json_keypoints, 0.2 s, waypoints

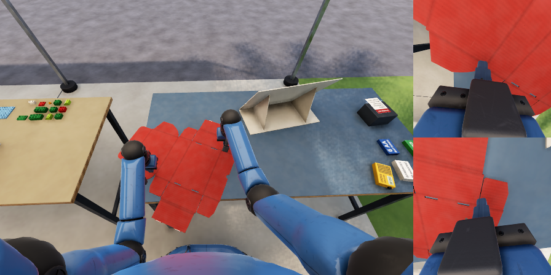R 619 -95 824, 15 -1 -99, 1 -100 1, 0. L 480 250 824, 18 1 -98, 1 -100 0, 0. Base. Head 0 54. Camera 103 0 1585, 59 0 -81, 0 -100 0
{"right": {"points": [600.1, -94.1, 942.6, 618.6, -84.7, 824.0, 618.7, -104.7, 824.2]}, "left": {"points": [458.1, 249.7, 942.2, 480.3, 240.3, 824.2, 480.2, 260.3, 824.3]}, "base": [0.0, 0.0, 0.000], "head": [-0.001, 0.943]}

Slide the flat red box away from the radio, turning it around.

{"right": {"points": [640.3, -115.6, 942.5, 662.2, -105.8, 824.5, 662.4, -126.5, 824.6]}, "left": {"points": [411.1, 240.3, 942.5, 423.8, 229.9, 823.2, 423.7, 249.9, 823.2]}, "base": [-0.2, 0.2, 0.000], "head": [0.001, 0.943]}
